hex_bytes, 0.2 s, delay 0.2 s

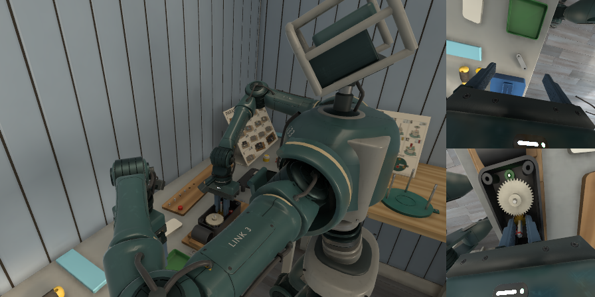R 1 587 730, 1 100 -1, -85 1 53, 22. L -174 466 426, 1 100 0, 85 0 -53, 99. Base. Camera 1494, 0 43 90, 100 -1 0

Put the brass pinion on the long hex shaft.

800800800800800800B5F8008008008008008001AA800800800
